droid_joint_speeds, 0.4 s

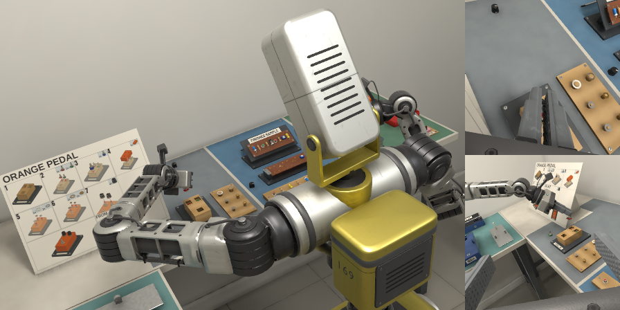R joints 11 32 27 143 -83 82 -12, 339 -171 307, 49 84 -23, 86 -50 -3, 110. L joints 82 45 -92 85 -93 32 -2, 620 145 126, 57 -51 -65, -66 -75 0, 4. Torso joints 433. Base. Camera -596 510 982, 77 -34 -53, -48 -87 -14

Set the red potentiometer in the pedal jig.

[0.00, 0.00, 0.00, 0.00, 0.00, 0.00, 0.00, 0.00, -0.01, -0.02, -0.08, -0.03, 0.04, -0.09, -0.05, 1.00, -0.001, 0.000, 0.000, 0.000]
